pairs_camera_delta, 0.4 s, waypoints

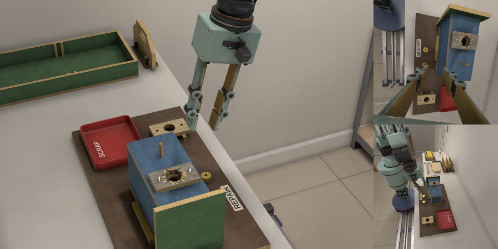R 40 -14 1418, -21 83 51, -92 0 -39, 44. Camera 1094, 0 -78 -62

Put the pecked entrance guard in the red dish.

position x=-19 y=+17 z=-47 rotation rx=-11.5 ry=+24.6 rz=+19.2 grip=+15
